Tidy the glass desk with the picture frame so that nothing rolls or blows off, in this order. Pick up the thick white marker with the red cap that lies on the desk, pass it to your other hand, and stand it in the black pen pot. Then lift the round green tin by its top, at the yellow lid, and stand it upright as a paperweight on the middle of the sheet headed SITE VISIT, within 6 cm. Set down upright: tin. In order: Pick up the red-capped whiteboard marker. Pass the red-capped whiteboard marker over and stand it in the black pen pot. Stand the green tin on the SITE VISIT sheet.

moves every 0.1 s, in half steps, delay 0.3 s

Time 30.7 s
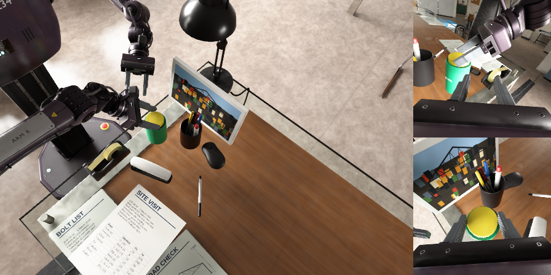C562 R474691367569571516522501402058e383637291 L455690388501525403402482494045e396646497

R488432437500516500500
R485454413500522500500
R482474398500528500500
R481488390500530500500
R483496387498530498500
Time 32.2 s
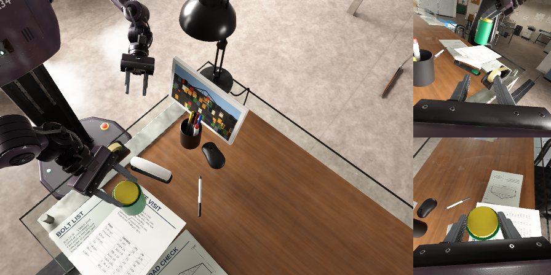C562 R462671296564571470457501410058e356625275 L455690388501525403402482494045e396646497

R489558457500512498500
R493554479500508498500
R495542495
R498524500
R498508502
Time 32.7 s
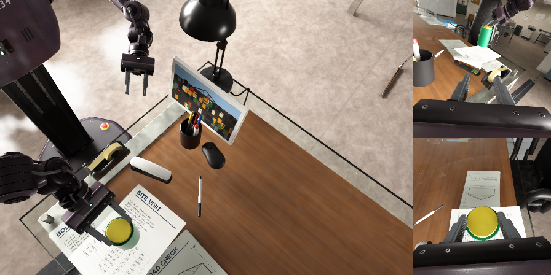C562 R459684276557571458441500419058e348628275 L455690388501525403402482494045e396646497

hold
hold
hold
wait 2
R500498502
hold
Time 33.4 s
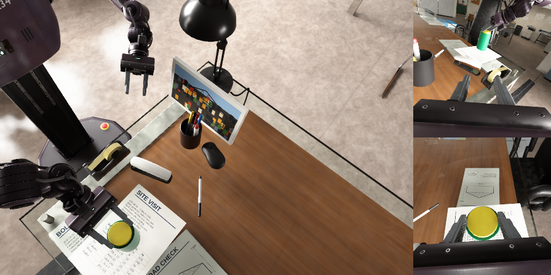C562 R459688276557571458441500420058e347630275 L455690388501525403402482494045e396646497

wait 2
R498508502
R496520503
R496526503
R498526500
R498524500
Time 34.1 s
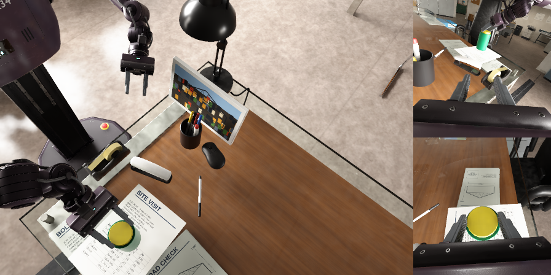C562 R459689276557570458441500420058e348630275 L455690388501525403402482494045e396646497

R496520501
R496510501
hold
hold
R498500502500500500526
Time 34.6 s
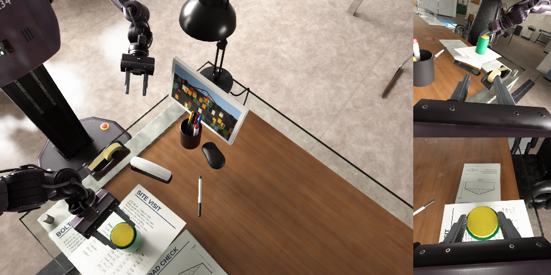C562 R459697276557570458441500420058e347633276 L455690388501525403402482494045e396646497

hold
hold
hold
hold
hold
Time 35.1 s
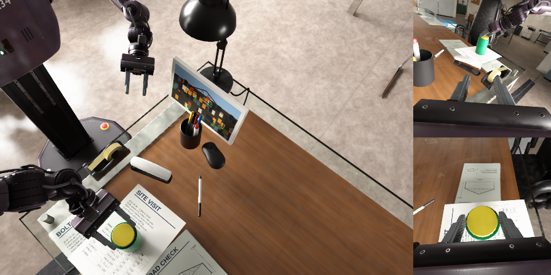C562 R459697276557570458441500420077e347633276 L455690388501525403402482494045e396646497

R496490501
R494474503
R487454510
R478438517
R467432521e491474493
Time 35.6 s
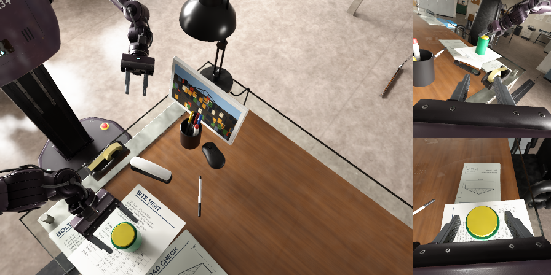C562 R458696276557570458441500420084e347633276 L455690388501525403402482494045e396646497

R462432526
R462440528
R465450524
R474460518
R482472513
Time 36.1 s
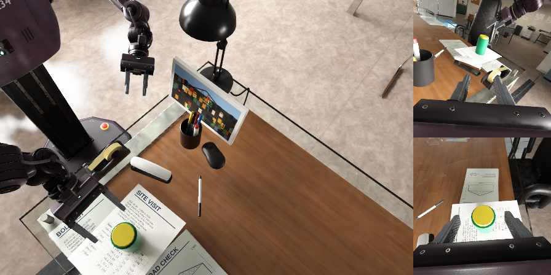C562 R451679282558570458441501419084e344628274 L455690388501525403402482494045e396646497

R487482508
hold
hold
hold
hold
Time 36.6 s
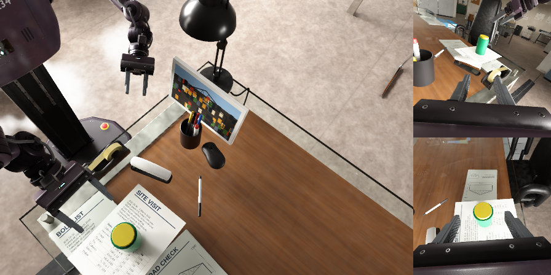C562 R446671286557570458441501420084e344624273 L455690388501525403402482494045e396646497

hold
hold
hold
hold
hold
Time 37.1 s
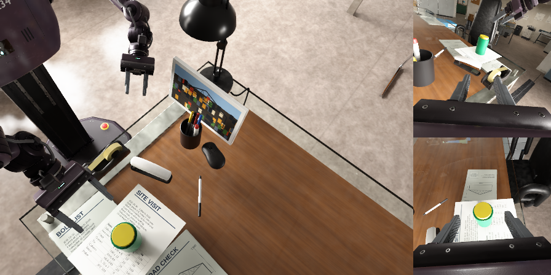C562 R446671286557570458441500420084e344624273 L455690388501525403402482494045e396646497

hold
hold
hold
hold
hold
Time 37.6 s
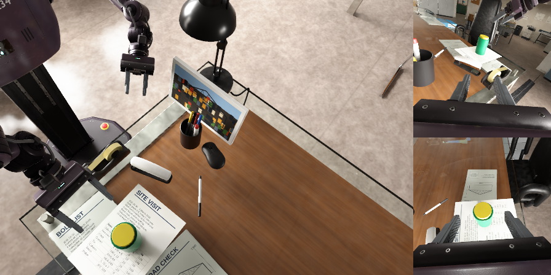C562 R446671286557570458441500420084e344624273 L455690388501525403402482494045e396646497

done
